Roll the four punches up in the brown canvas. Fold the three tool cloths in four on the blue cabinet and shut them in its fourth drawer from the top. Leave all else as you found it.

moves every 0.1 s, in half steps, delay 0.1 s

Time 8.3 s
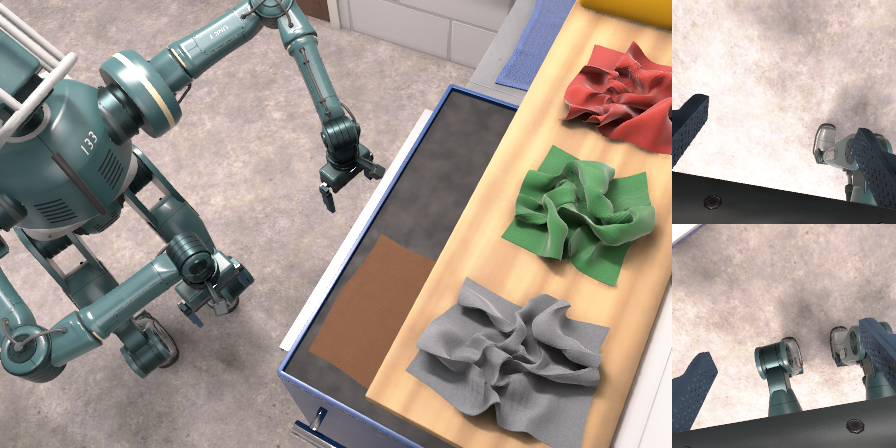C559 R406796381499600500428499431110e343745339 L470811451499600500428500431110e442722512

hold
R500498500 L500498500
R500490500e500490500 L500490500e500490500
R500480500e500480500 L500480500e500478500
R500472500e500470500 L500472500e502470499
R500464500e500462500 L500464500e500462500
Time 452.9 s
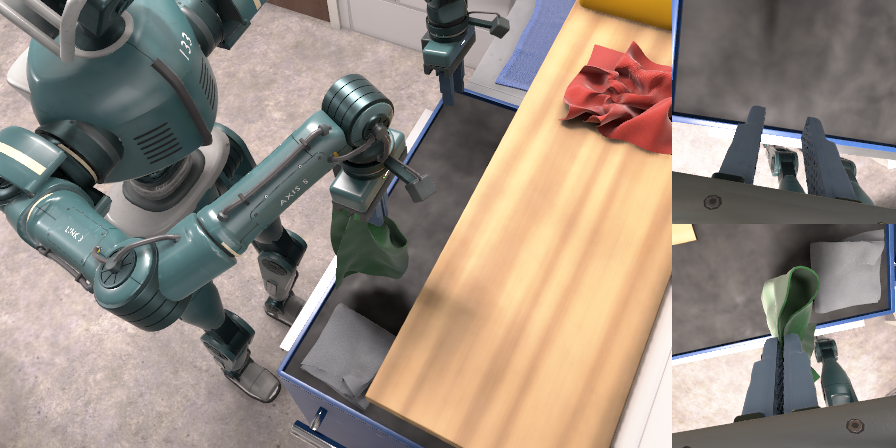C559 R491689363504600498450500413003e428654325 L525728445508598479451486414030e488693520

hold
hold
hold
hold
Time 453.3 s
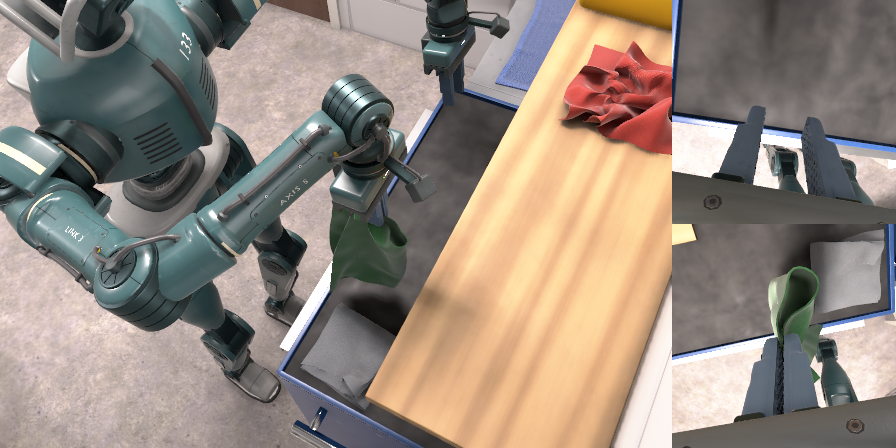C559 R491689363504600498450500413003e428654325 L525728445508598479451486414030e488693520

hold
hold
hold
hold
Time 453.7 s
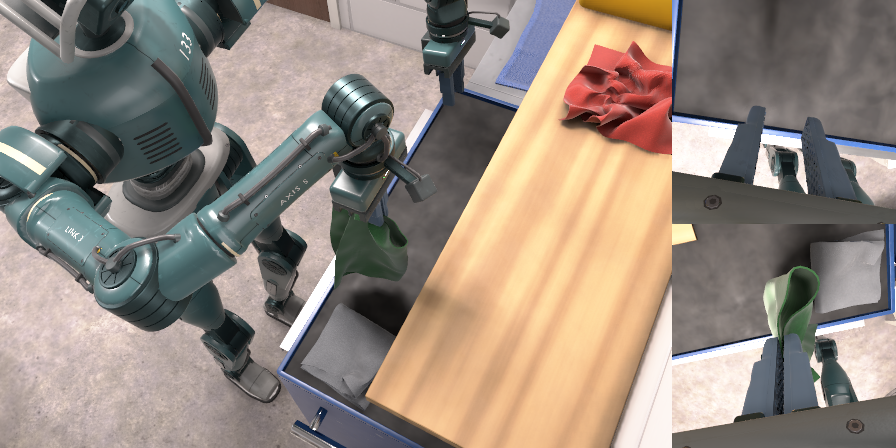C559 R491689363504600498450500413003e428654325 L525728445508598479451486414030e488693520

hold
hold
hold
hold
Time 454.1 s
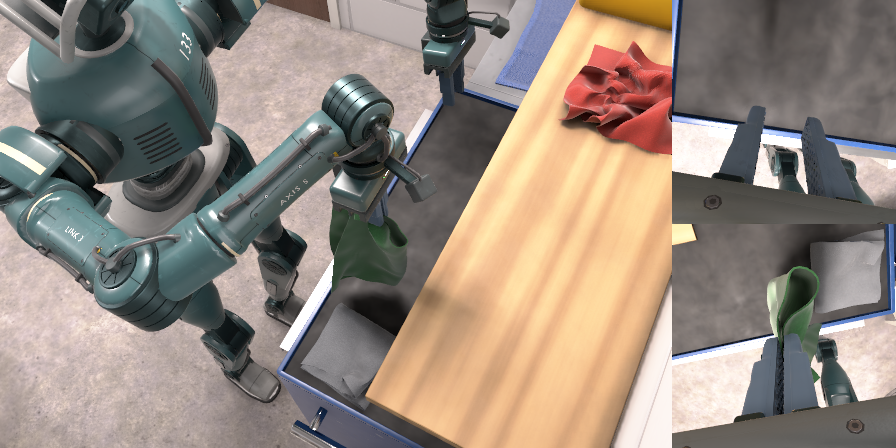C559 R491689363504600498450500413003e428654325 L525728445508598479451486414030e488693520

hold
hold
hold
hold
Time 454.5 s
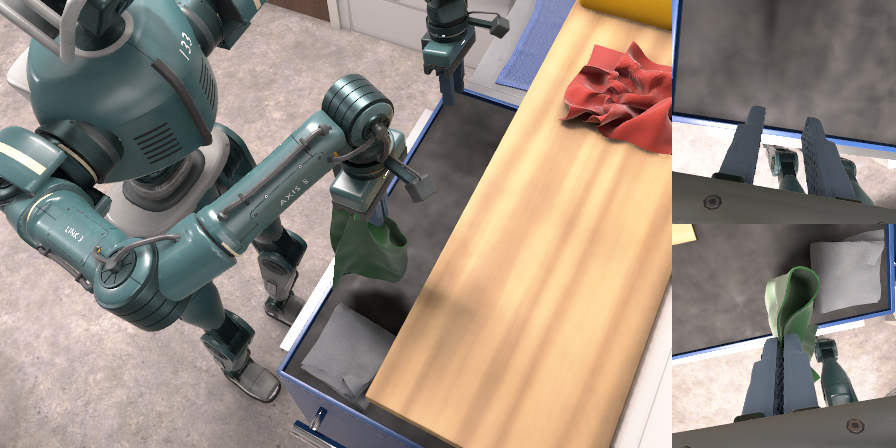C559 R491689363504600498450500413003e428654325 L525728445508598479451486414030e488693520

hold
hold
hold
hold
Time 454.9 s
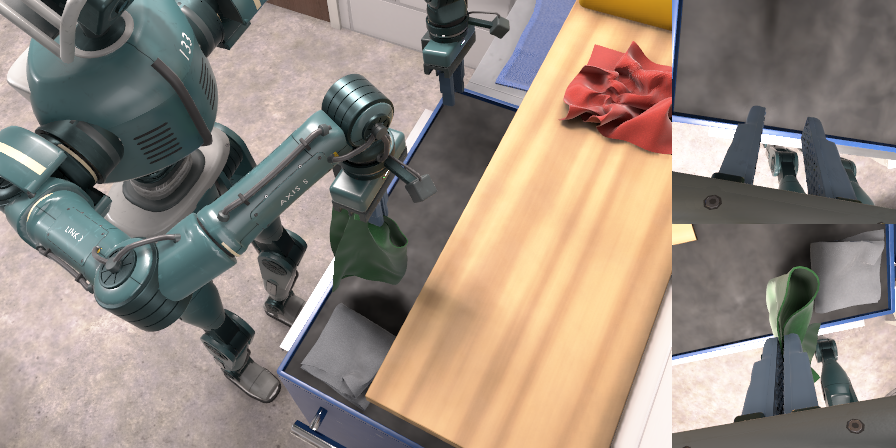C559 R491689363504600498450500413003e428654325 L525728445508598479451486414030e488693520

R502510499 L503498505
R504520500 L504496511
R508530502497500499500 L507494517
R508536507 L508494518
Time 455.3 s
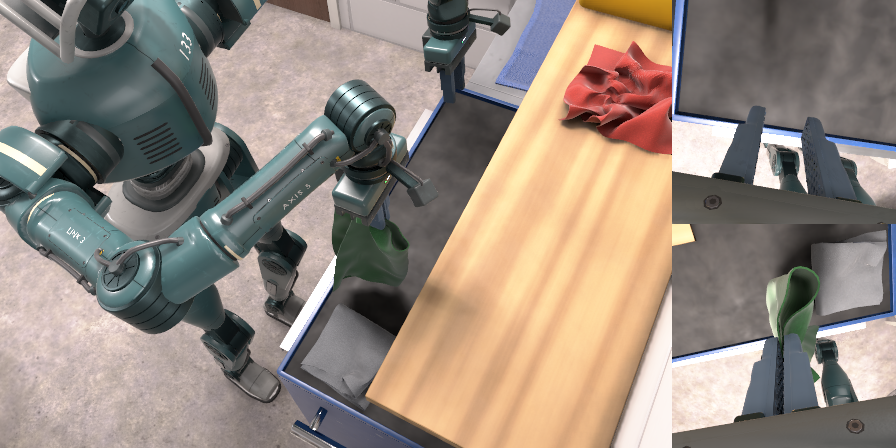C559 R492693363505600497450500413003e428656324 L526727447508598480451486414030e487692522

R512532514 L507494517
R517526520 L506494515
R522524529 L504496514
R522522534 L504498511
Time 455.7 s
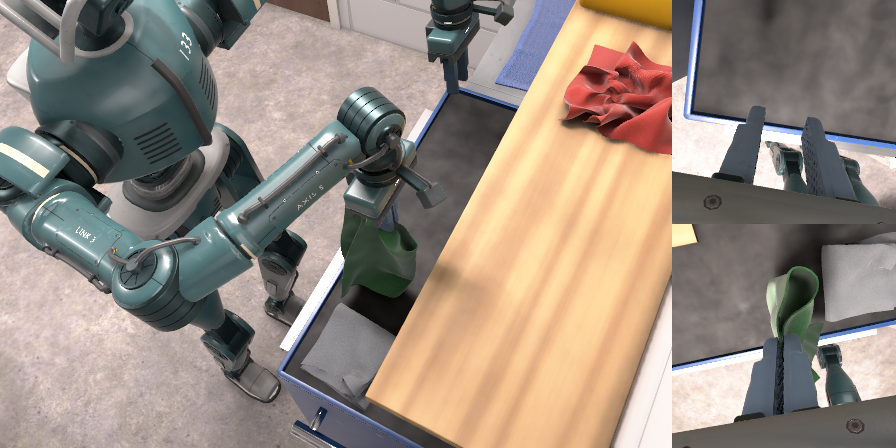C559 R496699368504600497450499413003e432659328 L527726450508598480451486414030e485691524

R522520534e522502529 L503498510
R521522532e518502527 L503496510
R518524531 L502496508
R517526529 L504496507
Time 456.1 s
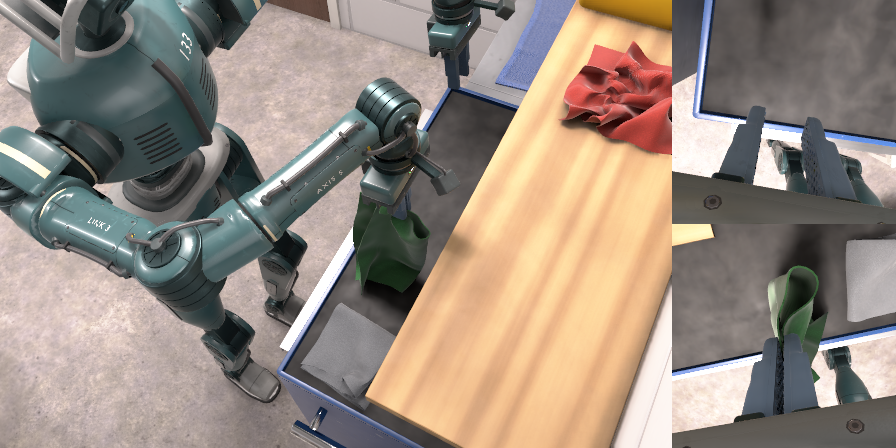C559 R500704375504600497450499413003e436661334 L528725452508598480451486414030e485690525

R516528528 L504498507
R516528528 L504498507
R516528528 L502498508
R516530528 L502498508
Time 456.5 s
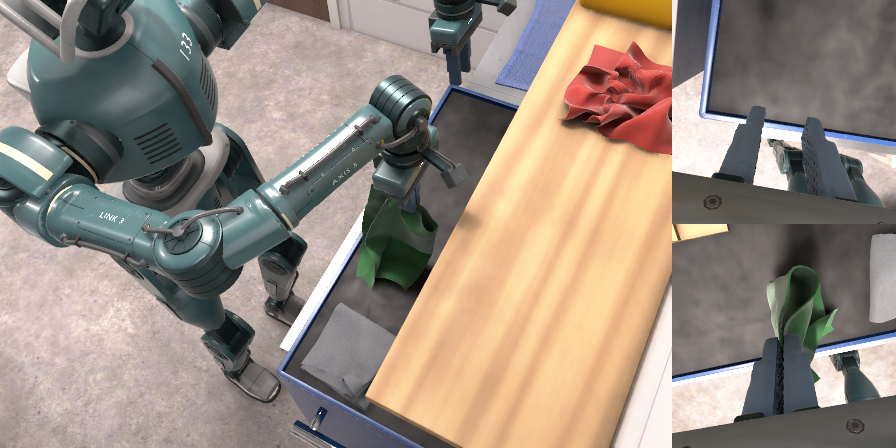C559 R504710381505600497450499413003e440664339 L529725454508598480451486414030e484690526

R515530526 L504498507
R517528525 L504496507
R518530527502500499500 L502496508
R515530526503500498500 L502498508
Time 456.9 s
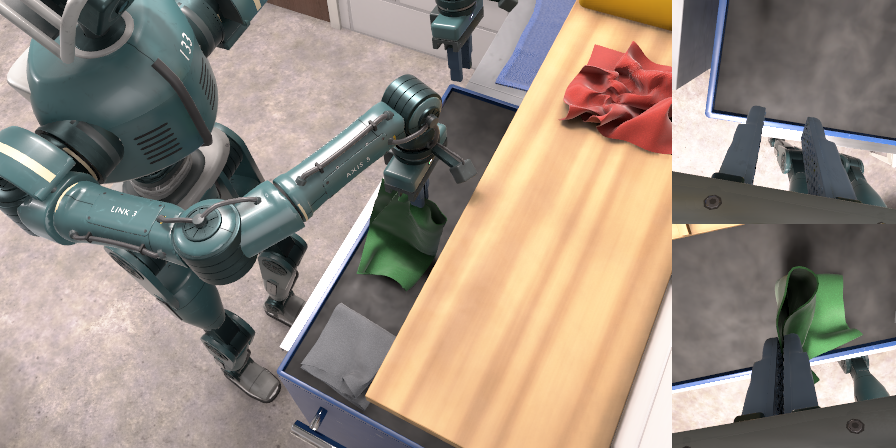C559 R508717387505600497450500413003e443668345 L530724456508598480451486414030e483689526

R513530527503500498500 L502498508
R515530526503500498500 L503498505
R515530526503500498500 L504498507
R515532526502500496500 L502496508
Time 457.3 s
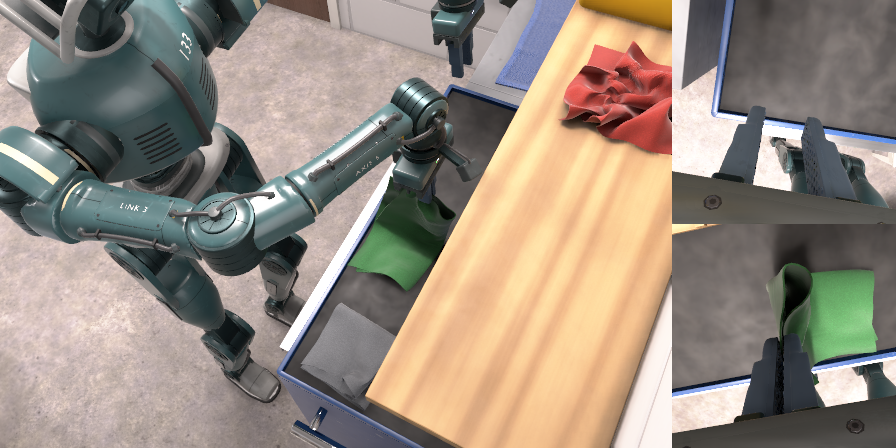C559 R511724393506600500450503413003e446672350 L530724457508598480451486414030e483688527

R515530526502500496500 L502496508
R515530526503500498500e508510526 L503496510
R517532525503500498500 L504498511
R518530527505500497500 L504496511
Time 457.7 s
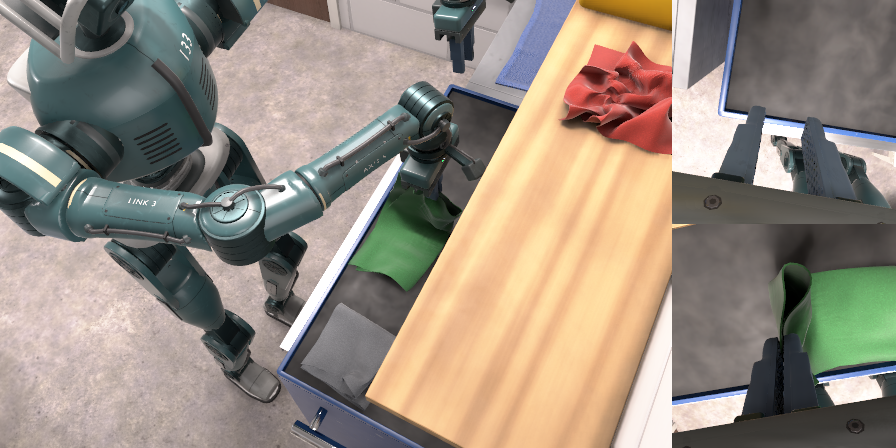C559 R514731399508600502450506413003e447675355 L531723459508598480451486414030e482687528

R516530528505500497500 L506496510
R515530526503500498500 L506496510
R512524521503500498500 L503496510
R509516516 L502496508
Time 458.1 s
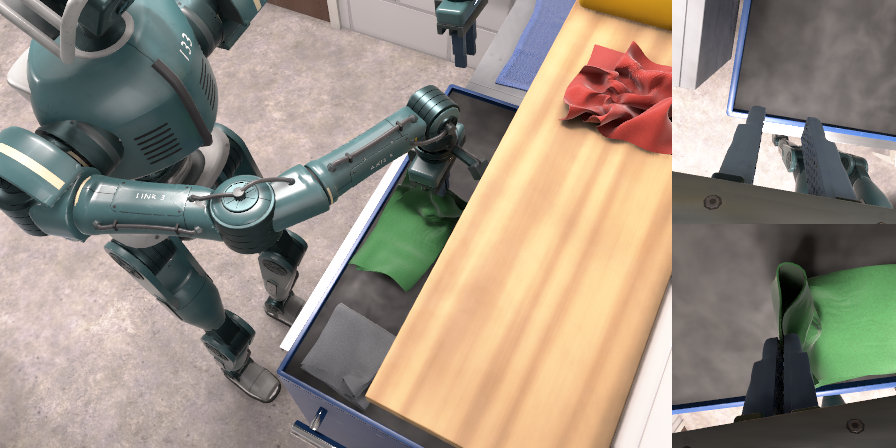C559 R518737404509599505450509414003e448680361 L532722462508598480451486414030e481687529

R504508507 L502498503
L501500502
hold
hold
hold
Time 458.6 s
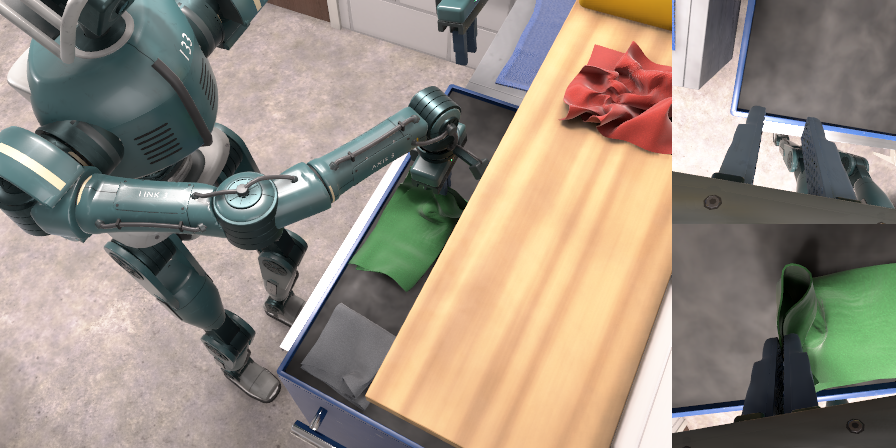C559 R518738405510599506450510414003e449680362 L532722462508598480451486414030e481686529

hold
R497492495
R491484489502502499500
R486478483502504499500
R482476478
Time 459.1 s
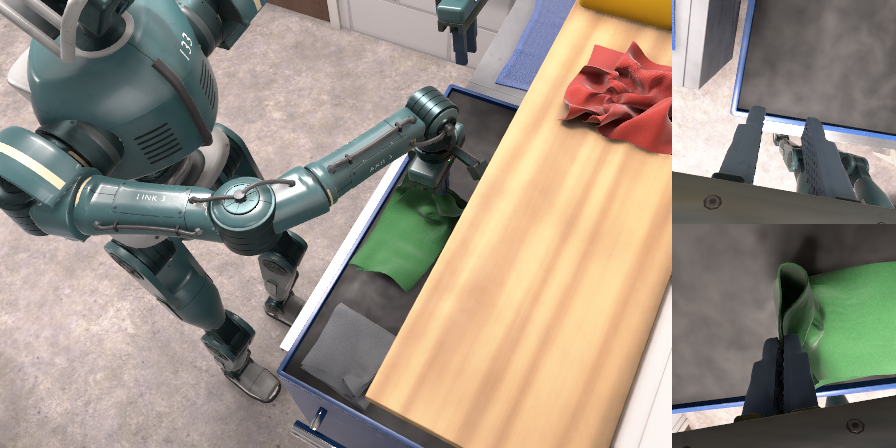C559 R516735403510599506449511414003e448679358 L532722462508598480451486414030e481686529

R480478474500504500500
R479482475
R478488474503504501500
R478494474506504499500
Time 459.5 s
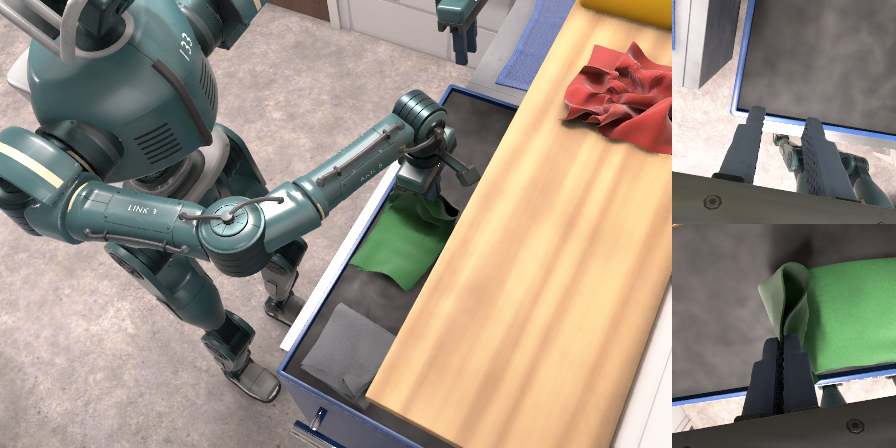C559 R512731397510599507447511416003e445677348 L532722462508598480451486414030e481686529

R477498472505502497500e480496449
R475500473505502497500e478496450
R475500473505504497500e477500453
R475500473505504497500e476504454
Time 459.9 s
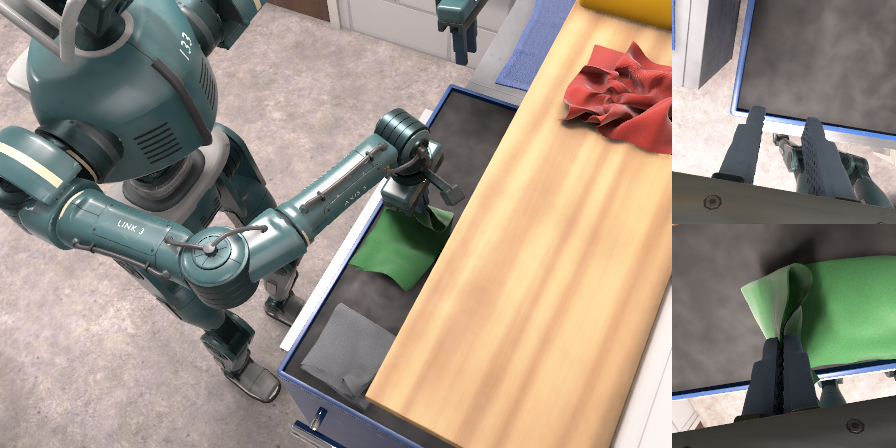C559 R506731391513599511445516418003e441677337 L532722462508598480451486414030e481686529

R478502474507502496500e474506455
R479506475509502495500e472508456
R477514476509502495500
R478520478511502496500
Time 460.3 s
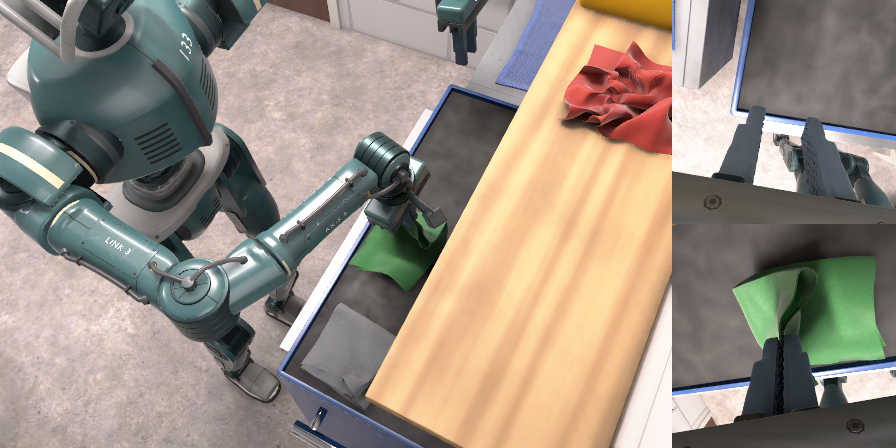C559 R501732385517597516445523420003e434679327 L532722462508598480451486414030e481687529

R479522480511502496500
R481524479510502494500
R482526481510502494500
R483526482510502494500
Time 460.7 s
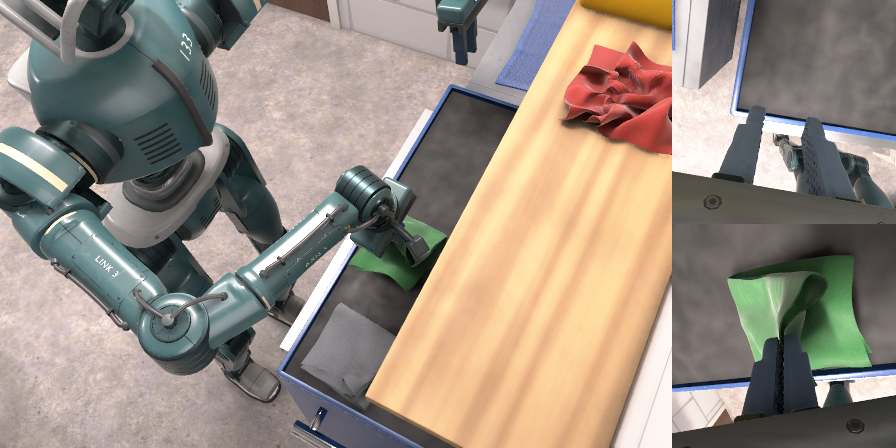C559 R497738381522595524445532423003e427684319 L532722462508598480451486414030e481687529

R484528484509502492500
R485530486511502491500
R486530487511502491500
R486530487512502493500
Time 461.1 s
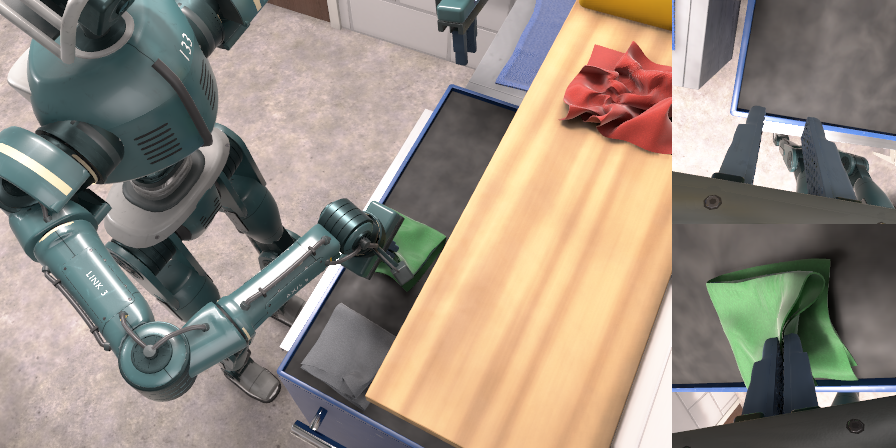C559 R494744378528591531446542427003e419690313 L532722462508598480451486414030e481687529

R488532486512502493500
R489530488509500492500
R492524491508500493500e474516487
R494518494506500494500e483506491
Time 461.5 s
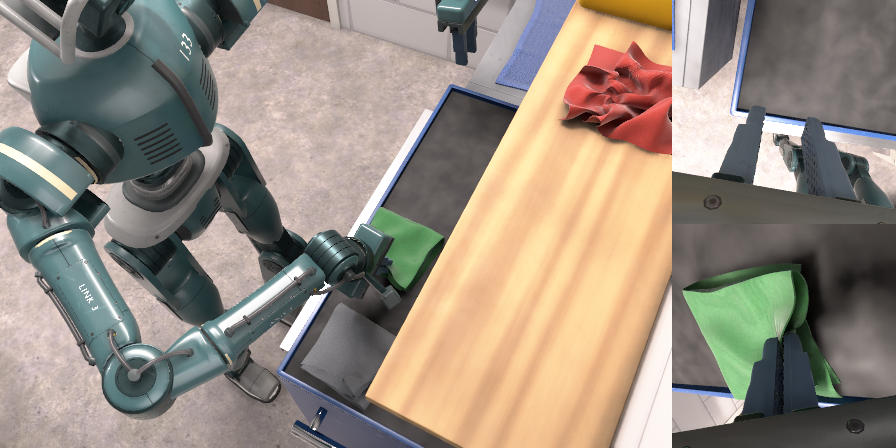C559 R491750375533586538448550431003e412695309 L532722462508598480451486414030e481686529

R496510498e490504494
hold
hold
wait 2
R497502495500500500511
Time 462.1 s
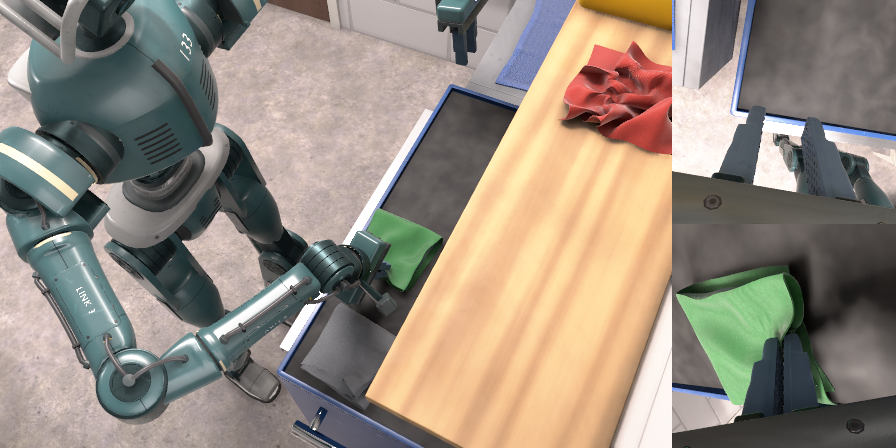C559 R491752375534585539449552432003e411696308 L532722462508598480451486414030e481687529

R496502493501500502500
R497502495
hold
hold
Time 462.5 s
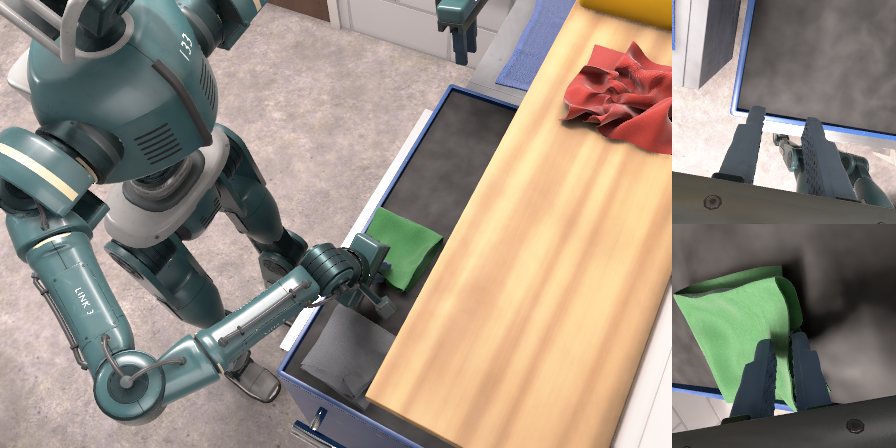C559 R490752374534586540448552432014e410696308 L532722462508598480451486414030e481687529

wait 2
R499498498
R495498496500500500504
R493494492
R492492491497500499503
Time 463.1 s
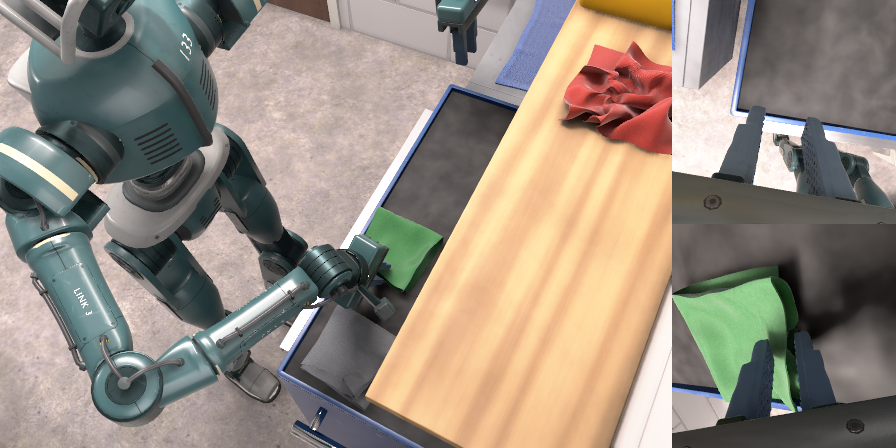C559 R489751373534586540448552432018e409696307 L532722462508598480451486414030e481687529

R491490489
R490488487
R489484485
R487480485500498500503
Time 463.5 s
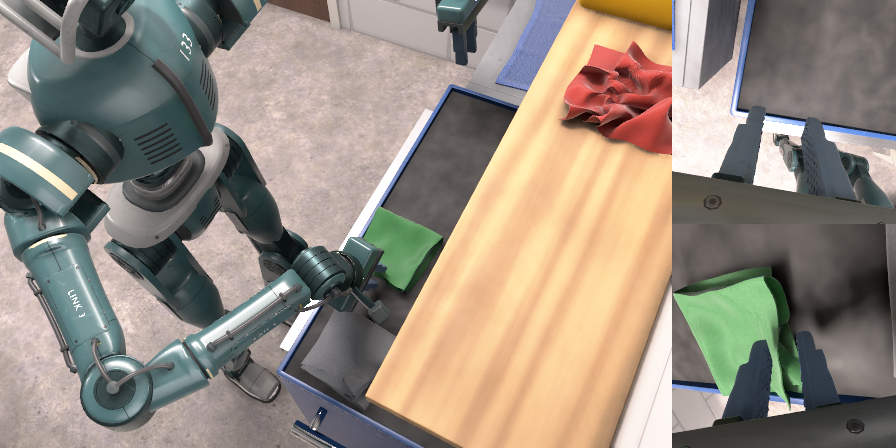C559 R487749370534586538448551431021e407694305 L532722462508598480451486414030e481687529

R484476484
R486470483
R486464483495492499500
R483460482487486498503
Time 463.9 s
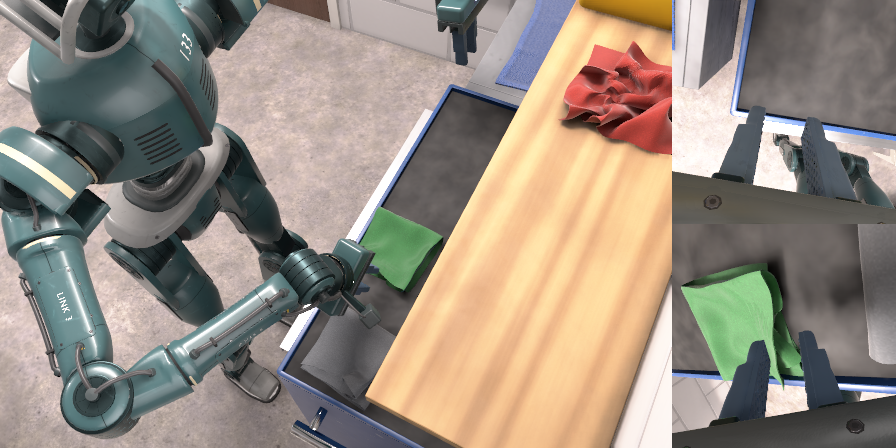C559 R484742366533586538451550429024e403691303 L532722462508598480451486414030e481687529

R481452483486484499500
R480448482487484498500
R484454484490488499500e492466493
R490466490493492500500
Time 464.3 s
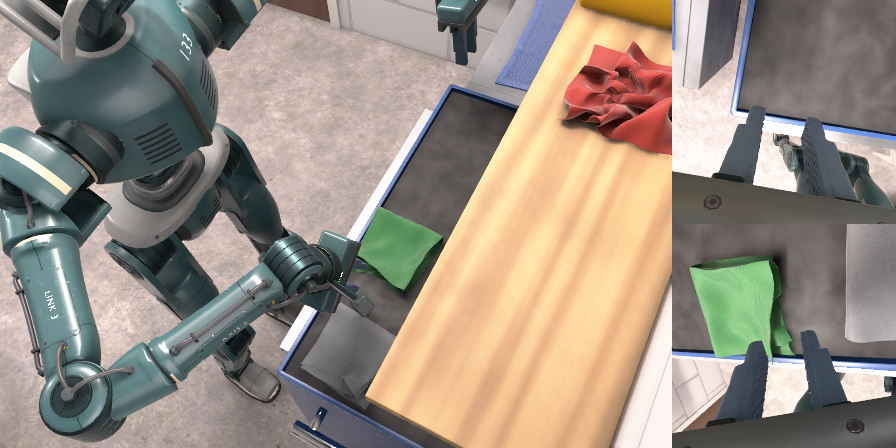C559 R479730362531590532461543419027e400684301 L532722462508598480451486414030e481687529

R494482497
R497494499497498499500
hold
R500500500500500500500
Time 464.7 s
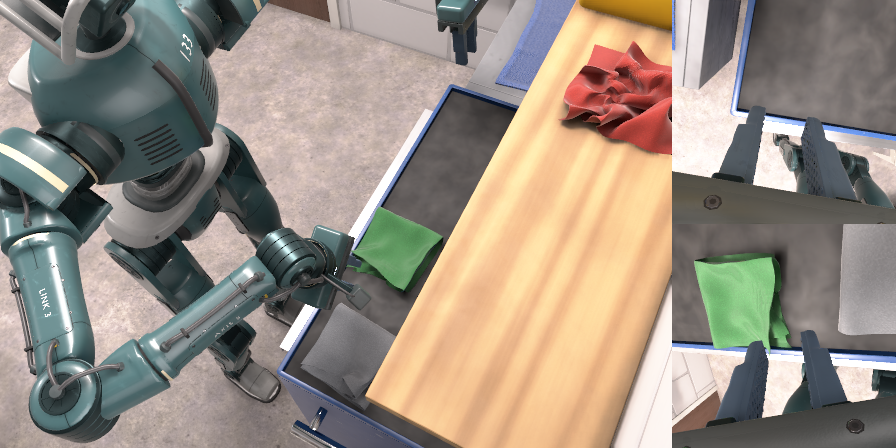C559 R479729362530590532462542417027e400682301 L532722462508598480451486414030e481687529

hold
L499500498
L498500497 B500501500
L498500497 B500503500
L497500495 B500504500
L496500493 B500504500
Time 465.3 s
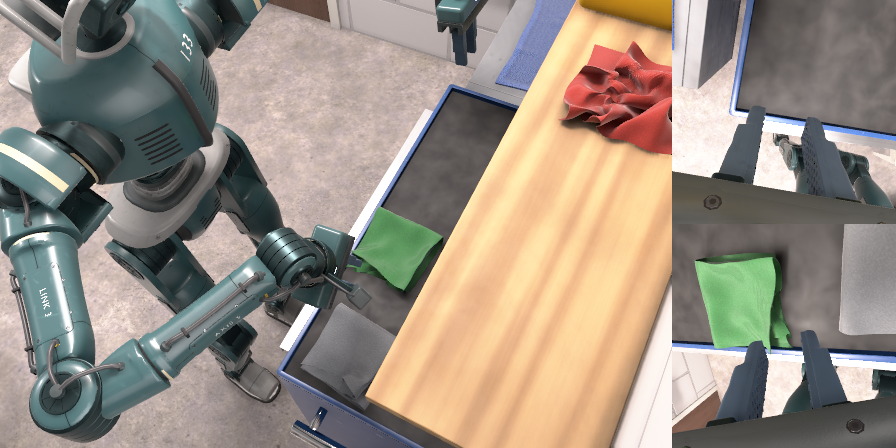C559 R479729362530590532462542418027e400682302 L532722462508598480451486414030e482687530

L495500491 B500505500
L494500490 B500506500
L493500488 B500507500
L492500486 B500507500
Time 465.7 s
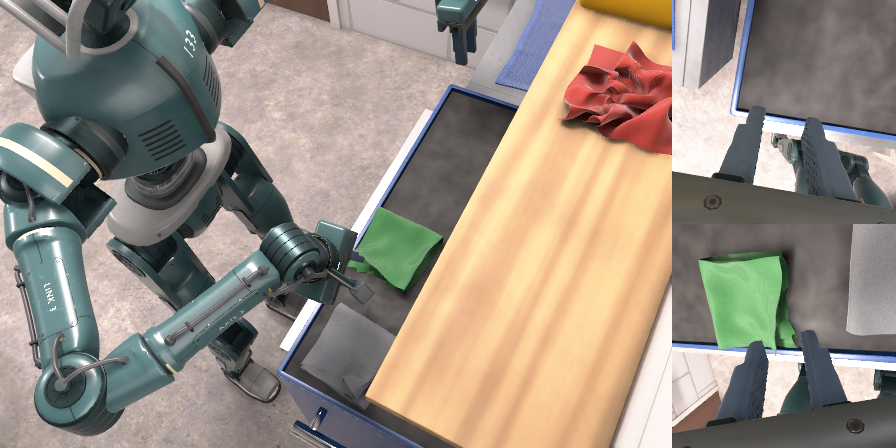C559 R481729365530590532462542418027e402682304 L532722462508598480451486414030e484688531

L491500484 B500508500
L491500484 B500509500
L490502483 B500510500
L489502481 B500511500
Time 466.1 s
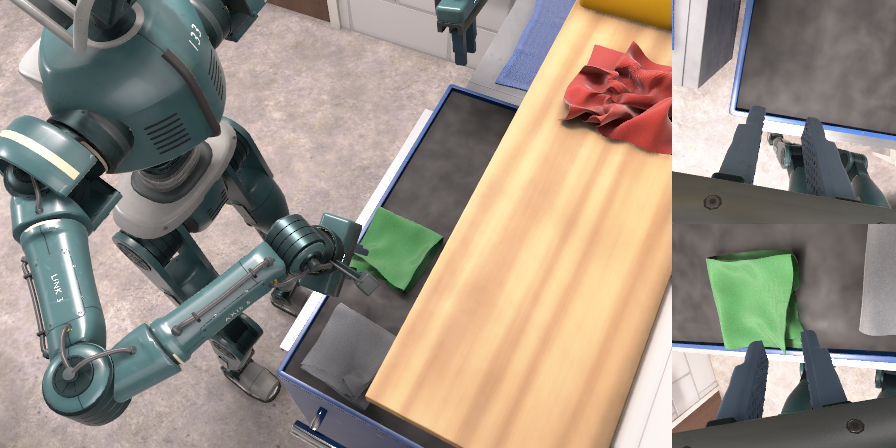C559 R483729368530590532462542418027e404682307 L532722462508598480451486414030e487689533

L491500480 B500512500
L488500479 B500512500
L487500478 B500513500
L487500478 B500514500
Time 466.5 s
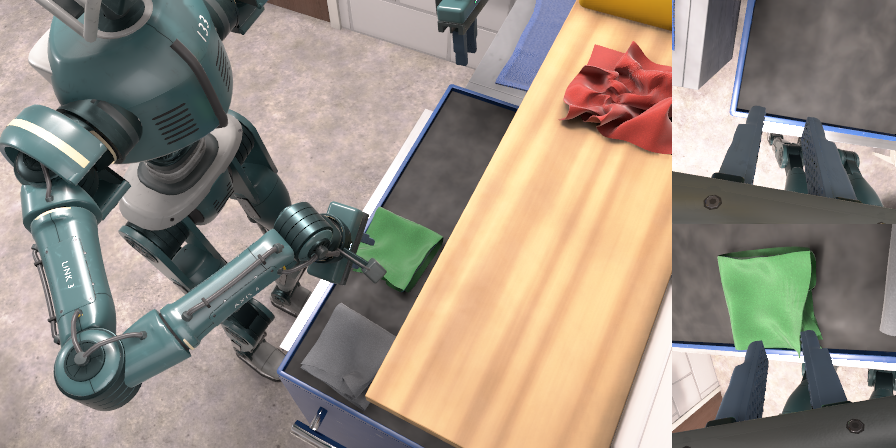C559 R485729372530590532462542418027e406682312 L532722462508598480451486414030e492691535

L487500478 B500514500
L485500474 B500514500
L484500472 B500515500
L485500474 B500515500
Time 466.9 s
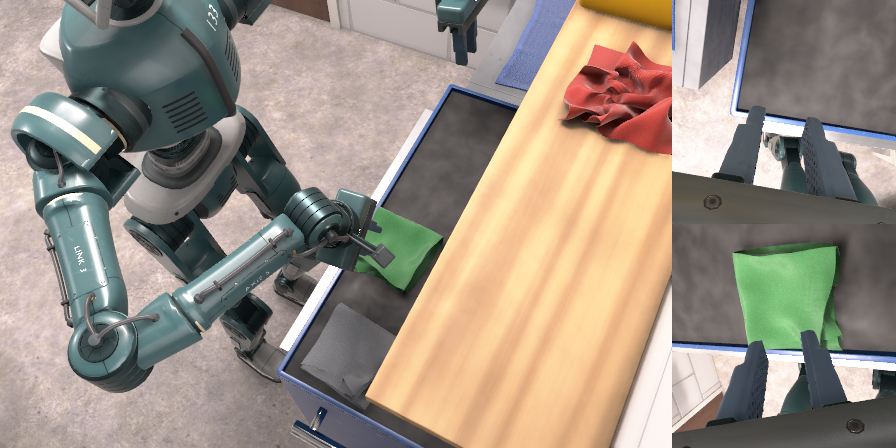C559 R488729378530590532462542418027e410682318 L532722462508598480451486414030e498693537

L485500474e512502481 B500516500
L484500472 B500516500
L484500472 B500516500
L483500471 B500516500
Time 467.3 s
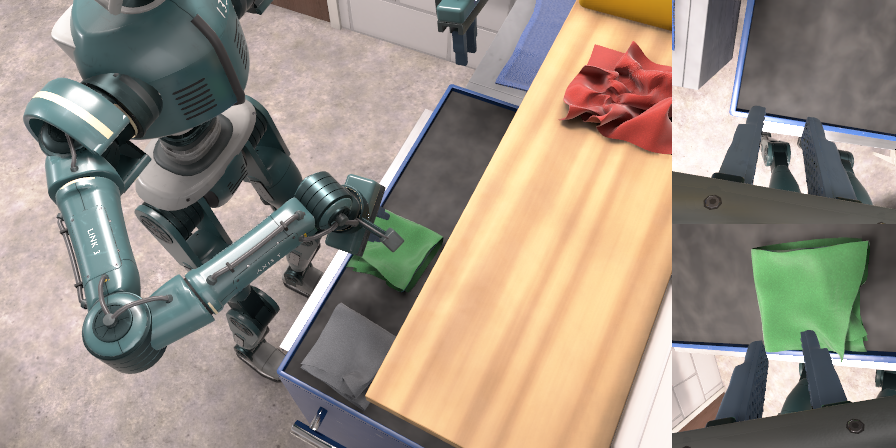C559 R492729384530590532462542418027e413682324 L532722462508598480451486414030e504694539

L485500470 B500517500
L485500470 B500517500
L483500471 B500517500
L481500472 B500517500
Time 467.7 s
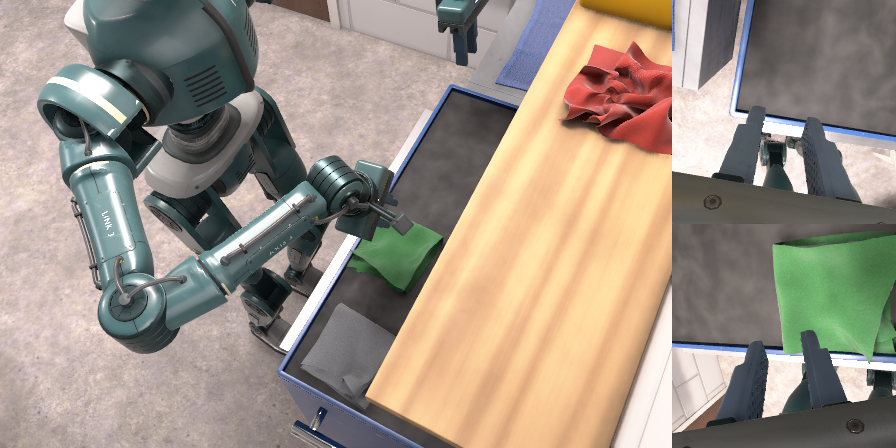C559 R495729390530590532462542418027e417682330 L532722462508598479451486414030e511696540

L483500471 B500517500
L484500472 B500517500
L484500472 B500517500
L483500471 B500516500
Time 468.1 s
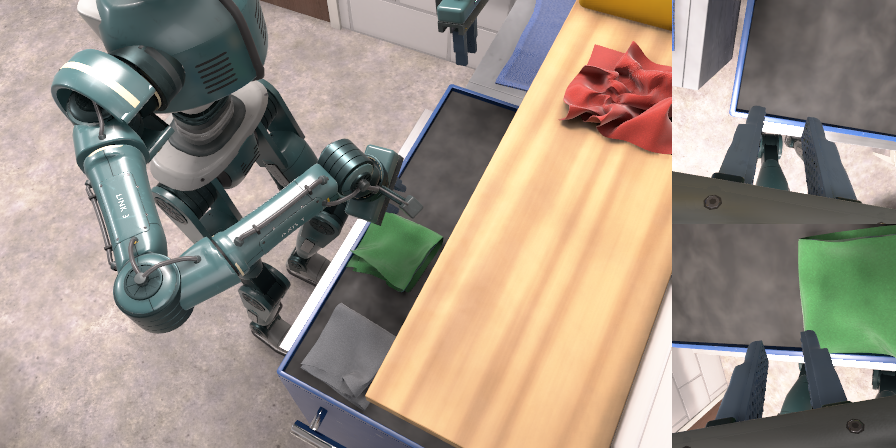C559 R499729397530590532462542418027e421682337 L532722462508598479451486414030e517698541

L484500472 B500516500
L484500472 B500516500
L485500474 B500516500
L485500474 B500515500
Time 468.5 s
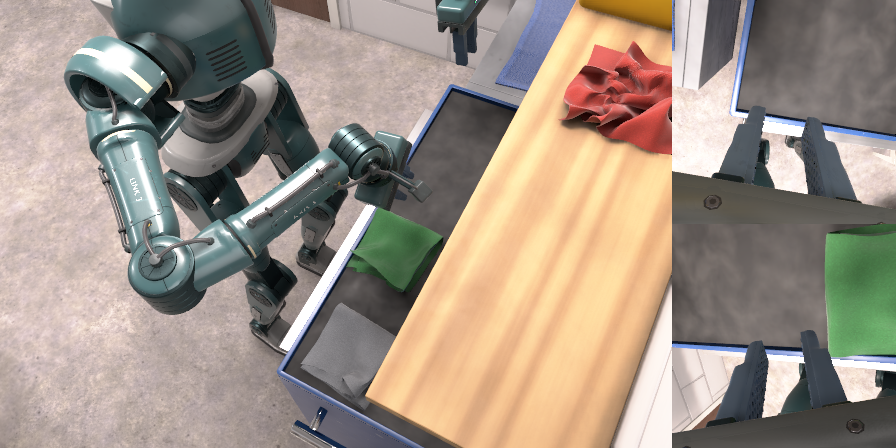C559 R503729403530590532462542418027e424682343 L532722462508598479451486414030e523699541

L485500474 B500514500
L485500474 B500514500
L486500476 B500514500
L488500479 B500513500
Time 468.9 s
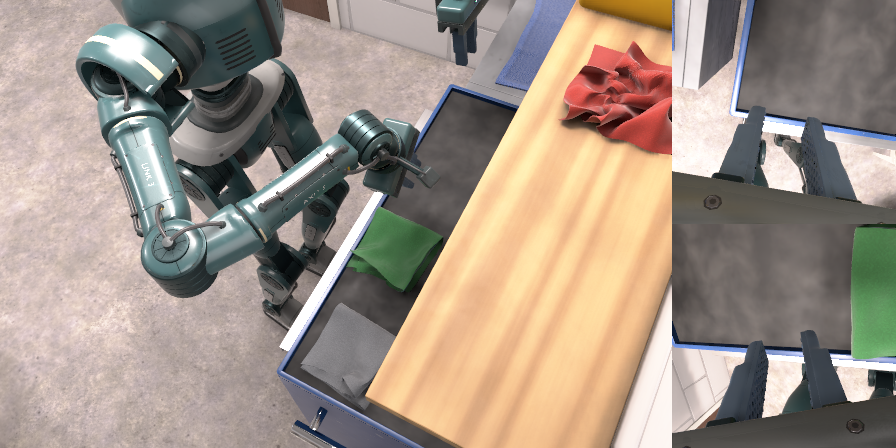C559 R506729409530590532462542418027e427682349 L532722462508598479451486414030e528700541

L488500479 B500512500
L488500479 B500512500
L490500478 B500512500
L492500482 B500511500
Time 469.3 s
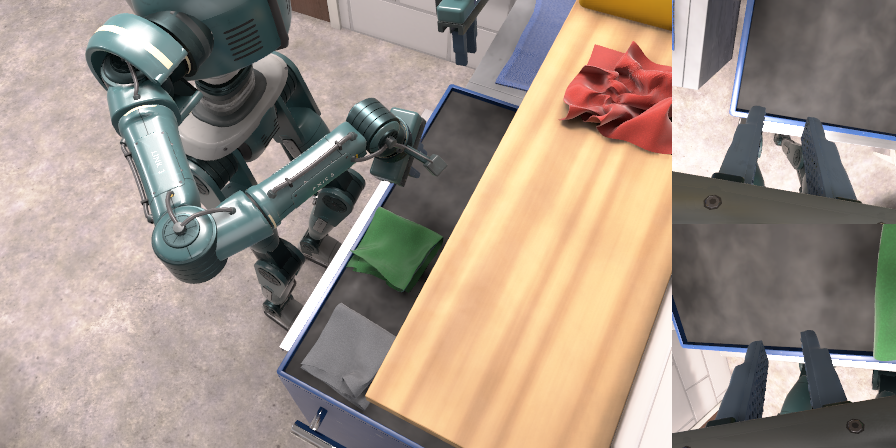C559 R509729413530590532462542418027e430682353 L532722462508598479451486414030e532701541

L491500484 B500509500
L491500484 B500508500
L491500484 B500508500
L493500488 B500508500
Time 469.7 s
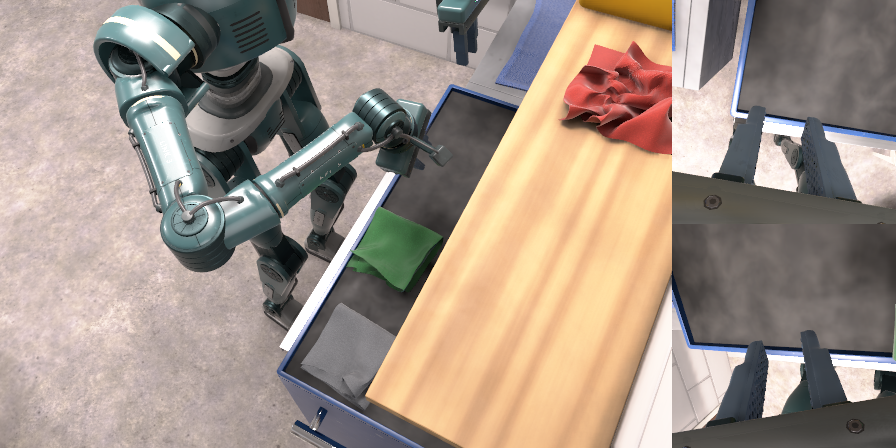C559 R511729417530590532462542418027e432682357 L532722462508598479451486414030e534701540

L494500490 B500507500
L494500490 B500505500
L495500491 B500504500
L496500493 B500504500
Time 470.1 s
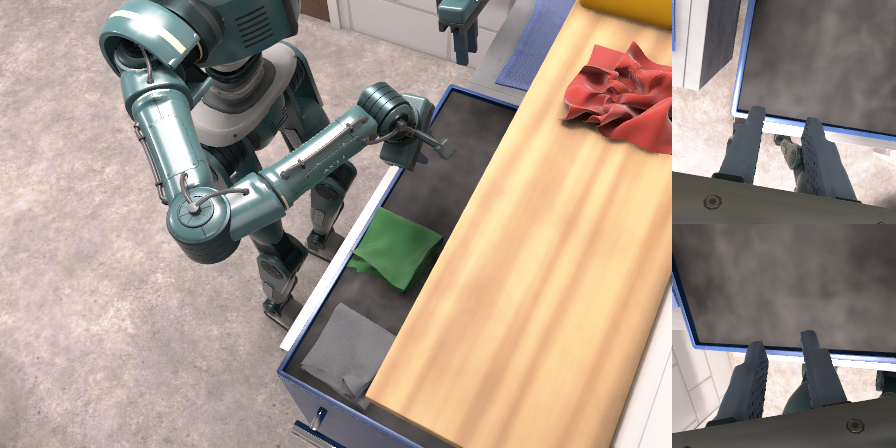C559 R512729420530590532462542418027e433682359 L533722462508598479451486414030e536702540

hold
L499500498 B500502500
hold
hold
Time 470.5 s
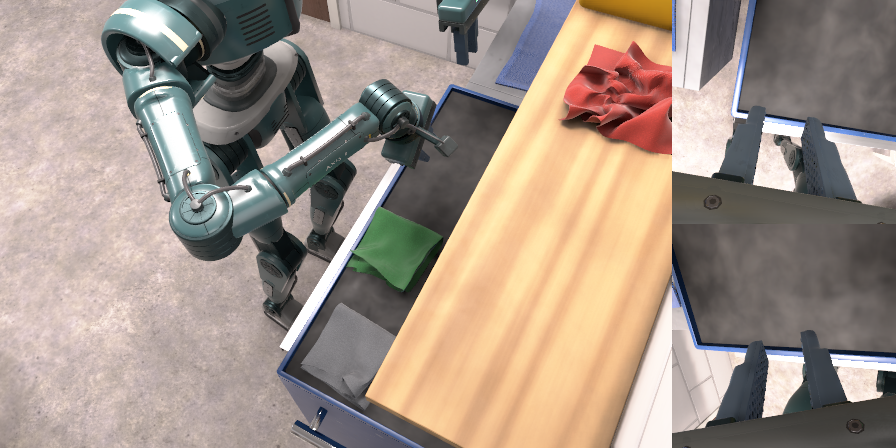C559 R513729421530590532462542418027e434682360 L533722462508598479451486414030e536702540

R500498500 L500498500
R500488500495496499500 L499490498501498497500
R503474501486492496500 L499478494502496496500e509476492
R505458501480490493500 L499466491503494494500e513456483
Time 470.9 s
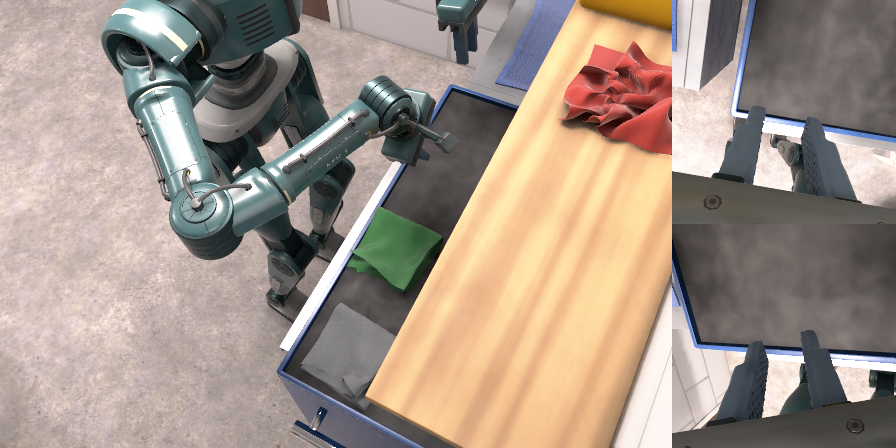C559 R513725420531591526466537413027e435680360 L533718461511598481453488413030e537699539

R505446501474486492500 L501456490504494491500e514446480
R506440499473484493500 L502450487505492493500e513444479
R507438496473484493503 L505448485505492493500e510438473
R506440494474484492500 L507450484504492491500e508436477
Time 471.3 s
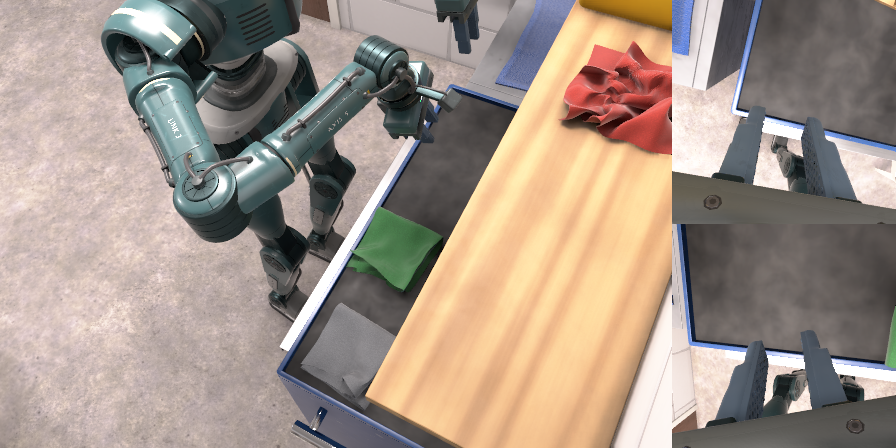C559 R514713420534593513477522405029e439670362 L533709459517597484456493410030e540686534

R506438494473484490500 L507448484504492491500e506434478
R506436494472486491500 L509446483504492491500e501432481
R508434493474484492500 L512446484504492491500e496424486
R509430492484478493500 L513442483501492490500e491420489
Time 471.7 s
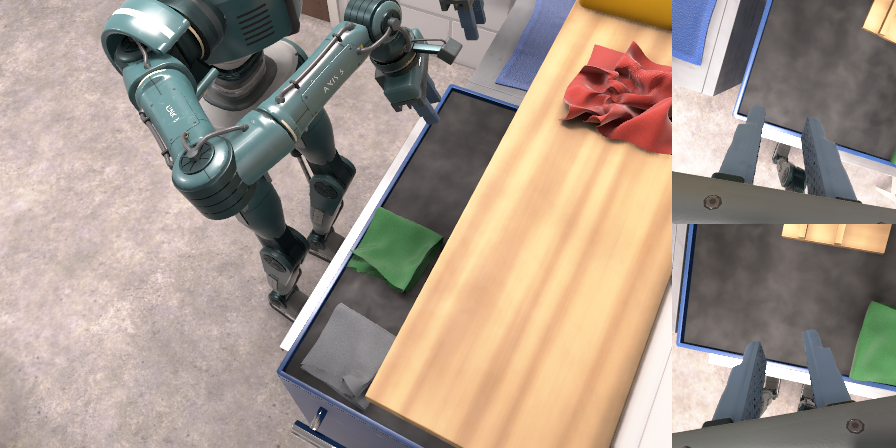C559 R516699419540592499490503401030e442661365 L535697455525596489462499408030e540671529

R513426490496472493500 L515434482498488489500e487420489
R519420484500470493500 L517428478496488489500e481420488
R523418480500468493500 L521428476495488487500e476420486
R528424477500468493500 L526434478495488487500e472424488
